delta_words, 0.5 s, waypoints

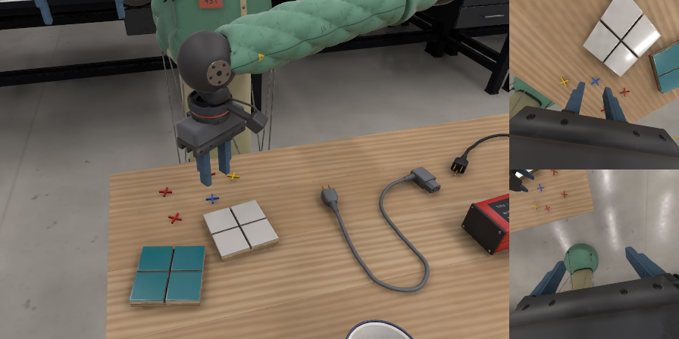R -294 226 710, 0 100 0, -97 0 -26, 110. L -68 453 553, 0 100 0, -67 0 -74, 34. Camera 521, 0 63 78, 100 0 0

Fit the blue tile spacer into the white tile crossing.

R right 0 tipaway 0 L left 10 down 35 away 3 ccw 5
